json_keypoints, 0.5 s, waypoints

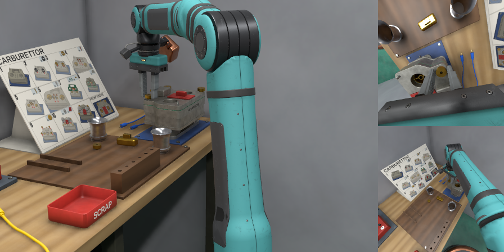R 712 -142 126, 0 1 -100, 92 38 0, 30. Camera -736 672 539, 80 -53 -30, -55 -83 0
{"arm": {"points": [712.5, -143.2, 245.8, 689.4, -151.9, 125.8, 735.6, -132.9, 125.9]}}

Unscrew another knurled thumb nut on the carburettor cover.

{"arm": {"points": [712.9, -142.0, 246.2, 695.6, -124.1, 126.2, 730.1, -160.1, 126.2]}}
